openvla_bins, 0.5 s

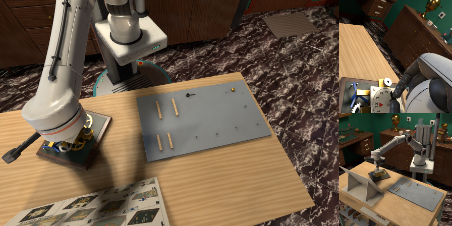R -338 38 601, -8 44 89, -70 -67 27, 0, tips 24 51 155, 26 79 157, 9 62 95, -14 60 85, -31 58 76. Base. Camera 661, 5 -49 -87

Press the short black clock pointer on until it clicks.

127 133 136 128 128 128 0 128 128 128 128 128 128 128 128 129 128 127 129 128 128 129 128 128 128
